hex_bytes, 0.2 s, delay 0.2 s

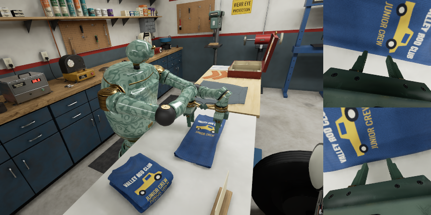R 137 561 869, 4 100 -2, -47 0 -88, 50. L 280 562 789, -5 100 1, 48 1 88, 50. Base. Camera 631, -4 45 89, 100 8 0

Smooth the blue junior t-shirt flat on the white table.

80380184B8008008008C07FE8038468008008008B6800800800
